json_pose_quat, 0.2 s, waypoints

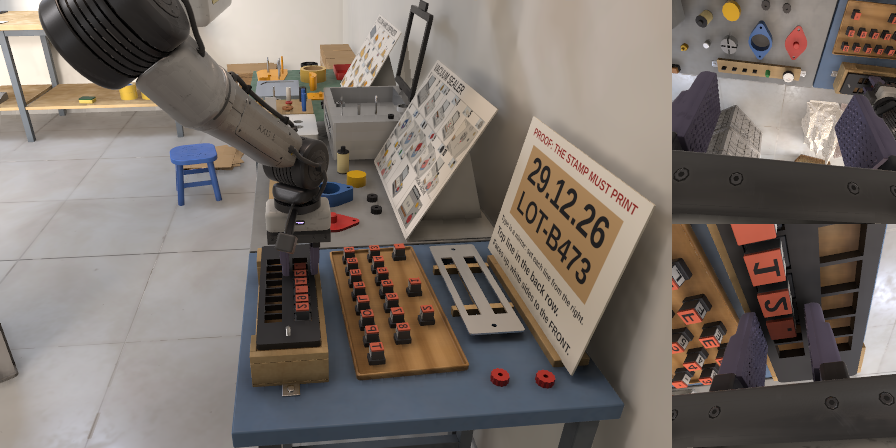R 239 -409 82, 0 0 -100, -100 -6 0, 33. L 444 -63 483, 0 0 -100, 0 -100 0, 94. Base. Camera 274 -1141 546, 3 88 -48, 100 -3 0
{"right": {"position": [0.239, -0.409, 0.082], "rotation": [0.002, 0.727, -0.687, 0.000], "gripper": 0.033}, "left": {"position": [0.444, -0.063, 0.483], "rotation": [0.000, 1.000, 0.000, 0.000], "gripper": 0.094}, "base": [0.000, 0.000, 0.000]}

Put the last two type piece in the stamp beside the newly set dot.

{"right": {"position": [0.239, -0.409, 0.094], "rotation": [0.002, 0.728, -0.686, 0.001]}}
